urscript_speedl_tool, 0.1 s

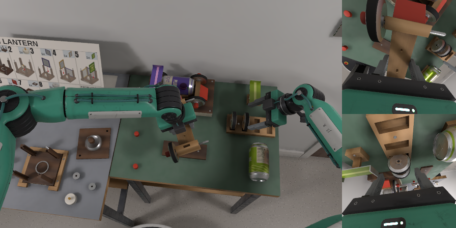R 245 965 433, -64 77 8, -11 0 -99, 78. L -1 892 362, 18 98 5, 95 -19 25, 51. Camera 1046, -4 91 42, 100 4 0

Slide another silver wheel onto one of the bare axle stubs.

speedl(in_tool([0.010, 0.005, 0.059, -0.01, 0.01, 0.06]), a=5) # right
rq_move(75) # right
speedl(in_tool([0.000, 0.000, 0.000, 0.00, 0.00, 0.00]), a=5) # left
rq_move(159) # left
